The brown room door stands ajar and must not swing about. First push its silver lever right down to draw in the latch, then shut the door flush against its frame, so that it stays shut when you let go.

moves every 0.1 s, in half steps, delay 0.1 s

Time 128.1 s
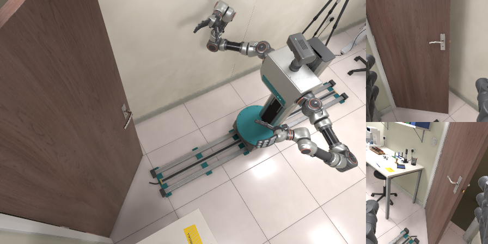C564 R545807548459513410411471536126t500425645i523574647m500574647r477574647e572885606 L612827393401507509510516598126t500576645i523426647m500426647r477426647e742856363

hold
R498504501501502504500t500506500i500494500m500494500r500494500
R496512501504504509500t500511500i500489500m500489500r500489500
R489522501508506517500t500511500i500489500m500489500r500489500
R481530501512510526500t500509499i500490499m500490499r500490499
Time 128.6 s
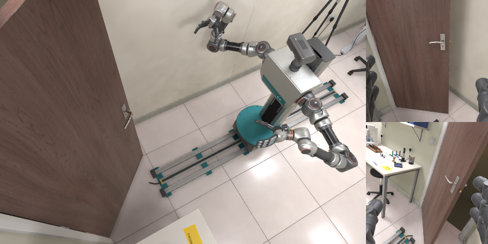C564 R544808548456513411414465537114t500433646i523565647m500565647r477565647e572886606 L612827393401507509510516598126t500576645i523426647m500426647r477426647e742856363

R469540500512516532500t500507499i500489499m500489499r500489499
R457546497513522537500t500506500i500489500m500489500r500489500
R447552496510528538500t500506500i500488500m500488500r500488500
R443556497509536538500t500507500i500487500m500487500r500487500
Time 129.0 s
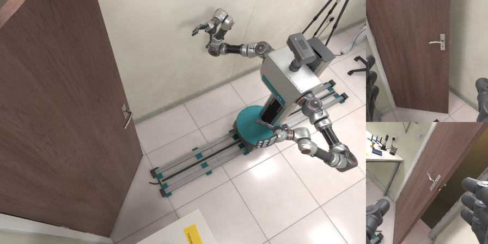C564 R536817549442508419431442544093t500441645i523552647m500552647r477552647e576896604 L612827393401507509510516598126t500576645i523426647m500426647r477426647e742856363

R445558497508540533500t500509500i500488500m500488500r500488500e538584460
R451558499507542529500t500509500i500488500m500488500r500488500e542584453
R461560500505542526500t500510499i500488500m500488500r500488500e548582453
R473562501506544522500t500510499i500490500m500490500r500490500e551578448
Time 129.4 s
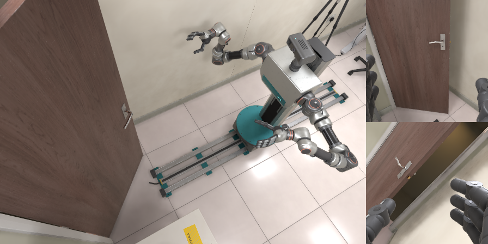C564 R524830549420495440463426555070t500449645i523537647m500537647r477537647e584914596 L612827393401507509510516598126t500576645i523426647m500426647r477426647e742856363

R485562500508546517500t500511500i500495500m500495500r500495500
R499560498507548514500t500511500i500497500m500497500r500497500
R512556495508548510500t500512500i500498500m500498500r500498500
R522552494507548504500t500501500
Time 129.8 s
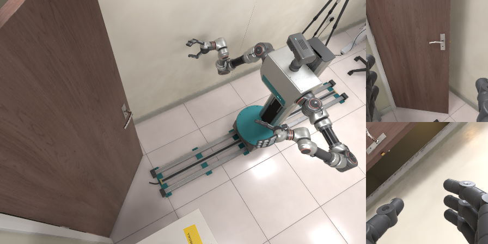C564 R522843550406487469493419558051t500461645i523530647m500530647r477530647e596930584 L612827393401507509510516598126t500576645i523426647m500426647r477426647e742856363

R535544493506548500500t500506499i500495499m500495499r500495499
R543538493505548495500t500503500i500499500m500499500r500499500
R551530497503548490500t500505500
R556524501501546488500t500503500i500499500m500499500r500499500e514502425
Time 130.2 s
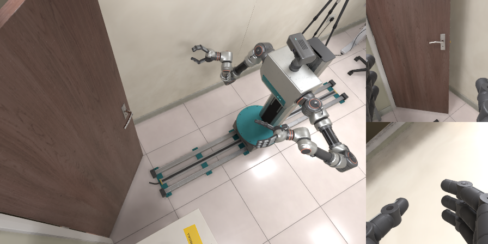C564 R530853550401489504512416553042t500467645i523527646m500527646r477527646e606939566 L612827393401507509510516598126t500576645i523426647m500426647r477426647e742856363

R559520504500544484500t500509498i500496499m500496499r500496499e507494429
R562518507501544482500t500502500i500500499m500500499r500500499e501488428
R566516509502544478500i500502500m500502500r500502500e495482426
R568516510501542473500e499476419
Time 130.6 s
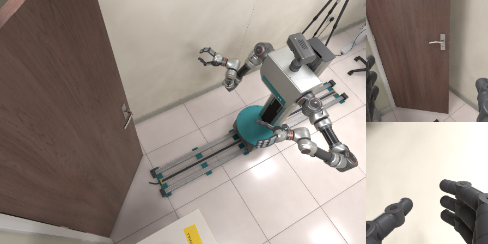C564 R544857552407500536518413546036t500472644i523526646m500526646r477526646e609938550 L612827393401507509510516598126t500576645i523426647m500426647r477426647e742856363

R570512511504538470500i500502501m500502501r500502501e514472400
R572512511507536465500e532470389
R568510510511532459500e527466402
R561506510516526457500
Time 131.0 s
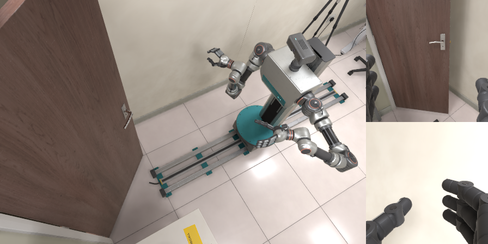C564 R560861555422518560508408537040t500470645i523528647m500528647r477528647e613933530 L612827393401507509510516598126t500576645i523426647m500426647r477426647e742856363

R549504511518518457500
R537500510519512462500
R525498507517508469500
R517496507513504476500
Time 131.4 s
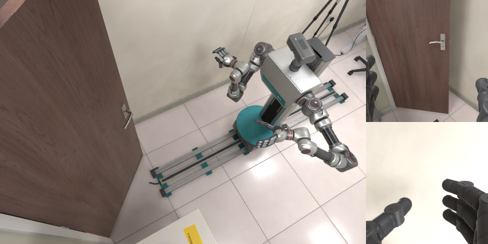C564 R571862558437530572483405524040t500470645i523528647m500528647r477528647e614927519 L612827393401507509510516598126t500576645i523426647m500426647r477426647e742856363

R509498505506502485500
hold
hold
hold
Re484500512
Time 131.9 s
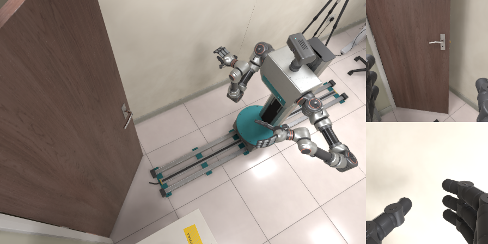C564 R572861558441532574474406521040t500470645i523528647m500528647r477528647e613925517 L612827393401507509510516598126t500576645i523426647m500426647r477426647e742856363

Re470500525
hold
hold
hold
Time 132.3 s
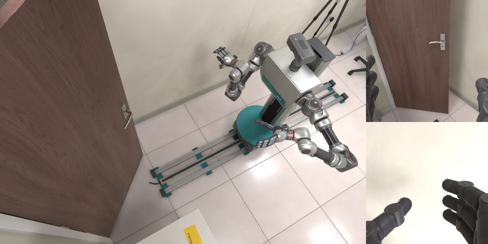C564 R572862558441532574475405521040t500470645i523528647m500528647r477528647e609926520 L612827393401507509510516598126t500576645i523426647m500426647r477426647e742856363

hold
B503500502
B509500505
B516500508
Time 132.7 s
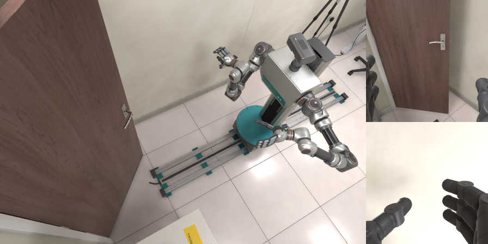C564 R572861558441532574475405521040t500470645i523528647m500528647r477528647e609926520 L612826393401507509510516598126t500576645i523426647m500426647r477426647e742856363

B523500512
B530500516
R498500499 B537499519
B543498521
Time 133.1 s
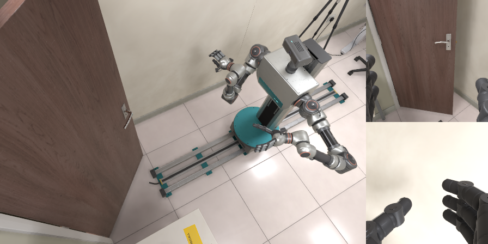C564 R562861549438532572474405520040t500470645i523528647m500528647r477528647e601926512 L609826385400507506507516598126t500576645i523426647m500426647r477426647e739856360

B548498524
B552497527
B557495530
B561493532
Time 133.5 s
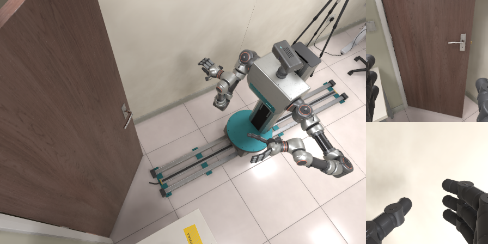C564 R542861529433532567473405518040t500470645i523528647m500528647r477528647e583925495 L600827369400507498499516599126t500576645i523426647m500426647r477426647e732856354

B564491533
B567489534
B568487535
B569486536
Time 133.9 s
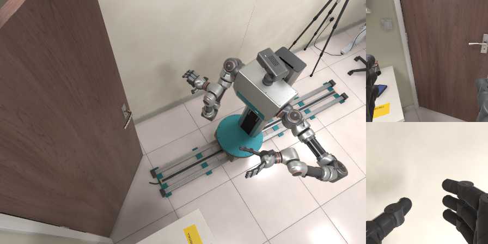C564 R515861503427532560471405515040t500470645i523528647m500528647r477528647e559925473 L589827349401507488489516598126t500576645i523426647m500426647r477426647e722856348

B569484536
B568481536
B566480535
B563479534
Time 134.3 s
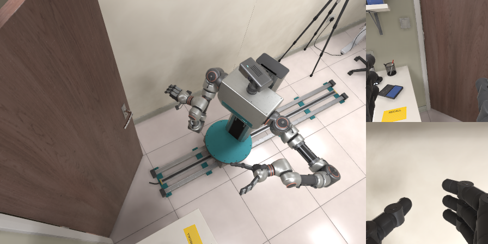C564 R487861472421532552469405511040t500470645i523528647m500528647r477528647e534925448 L577827328403507477479516596126t500576645i523426647m500426647r477426647e710856342

B560478533
B557478531
B552478529
B547478527
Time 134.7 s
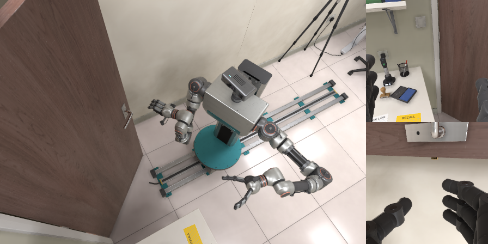C564 R462861445416532544468406508040t500470645i523528647m500528647r477528647e512925426 L567827311406507467469516594126t500576645i523426647m500426647r477426647e698856338

B542480524
B537482521
B531484518
B525486515
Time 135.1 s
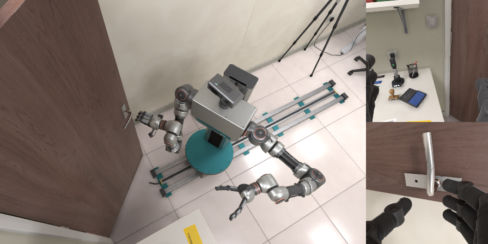C564 R445861425413532537468406506040t500470645i523528647m500528647r477528647e496925410 L560827299408507460462516591126t500576645i523426647m500426647r477426647e688856336

B519489512
B513493508
B507496504
hold
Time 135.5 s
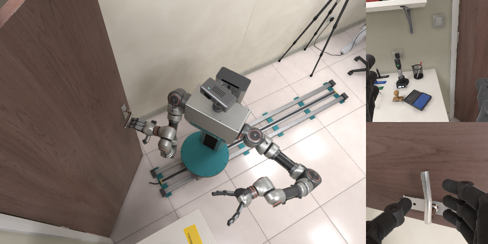C564 R437862415411532534468406505040t500470645i523528647m500528647r477528647e489925402 L557827294410507457458516590126t500576645i523426647m500426647r477426647e684856335

hold
hold
hold
hold
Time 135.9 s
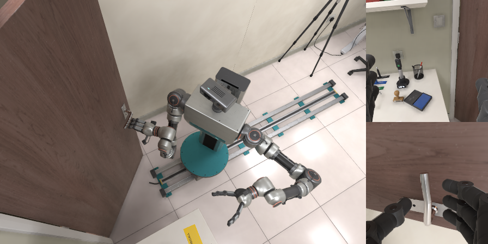C564 R437861415411532533468405505040t500470645i523528647m500528647r477528647e489925401 L557826294410507457458516589126t500576645i523426647m500426647r477426647e683856335

hold
hold
hold
R493502504499500499500e507498496
R486504511499500496500e514494492
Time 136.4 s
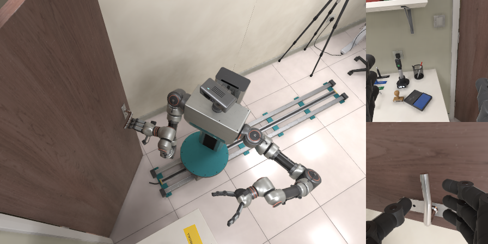C564 R437861415411532533468405505040t500470645i523528647m500528647r477528647e489925401 L557827294410507457458516589126t500576645i523426647m500426647r477426647e683856335

R476506515499500493500e519490488
R467510518497500489500e507488487
R463514519497500489500
R461516518496500490500t500502500i500497500m500497500r500497500
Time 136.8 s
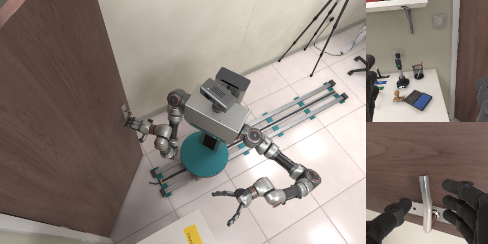C564 R432863418413538533462408506040t500470645i523528647m500528647r477528647e491924399 L557827294410507457458516589126t500576645i523426647m500426647r477426647e683856335

R464516515495500489500t500508500i500492500m500492500r500492500
R470516512495500486500t500502500i500499500m500499500r500499500
R476516509496500484500t500510498i500495499m500495499r500495499
R480518508496500487500t500503500i500496500m500496500r500496500
